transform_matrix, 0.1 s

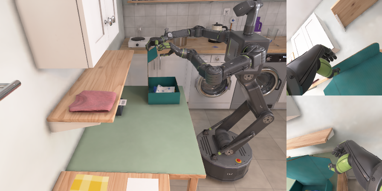R 699 -221 1133, 29 79 -54, 96 -23 18, 32, tips 15 23 124, 21 70 125, 4 70 125, -12 70 121, -28 72 109. L 623 60 1199, 93 1 -37, -37 -2 -93, 32, tips 15 -23 124, 21 -70 125, 4 -70 125, -12 -71 122, -28 -72 109. Base. Camera 668 1381 1625, 6 -86 -51, -100 -5 -3
right matrix: -0.018 0.956 0.291 0.699 0.567 -0.230 0.791 -0.221 0.824 0.180 -0.538 1.133; gripper: 0.032; thumb: 0.015 0.023 0.124; index: 0.021 0.070 0.125; middle: 0.004 0.070 0.125; ring: -0.012 0.070 0.121; little: -0.028 0.072 0.109
left matrix: 0.015 -0.370 0.929 0.623 -1.000 -0.019 0.009 0.060 0.014 -0.929 -0.370 1.199; gripper: 0.032; thumb: 0.015 -0.023 0.124; index: 0.021 -0.070 0.125; middle: 0.004 -0.070 0.125; ring: -0.012 -0.071 0.122; little: -0.028 -0.072 0.109
base: 0.000 0.000 0.000

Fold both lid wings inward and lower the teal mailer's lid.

right matrix: -0.018 0.956 0.292 0.698 0.567 -0.230 0.791 -0.220 0.823 0.180 -0.538 1.134; little: -0.027 0.072 0.110
left matrix: -0.022 -0.451 0.892 0.621 -0.993 -0.097 -0.074 0.088 0.119 -0.887 -0.446 1.198; gripper: 0.031; index: 0.021 -0.070 0.126; ring: -0.013 -0.071 0.122; little: -0.027 -0.072 0.109
